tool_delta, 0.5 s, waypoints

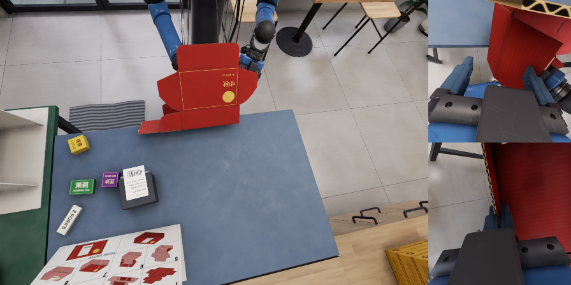R 49 854 463, 50 63 -59, 12 -73 -68, 7. L 194 719 501, -28 76 -59, -96 -28 9, 89. Base. Camera 843, 11 94 32, 99 -11 0

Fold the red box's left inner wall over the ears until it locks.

R500500501502500500493 L487514546534524499505 B501500500
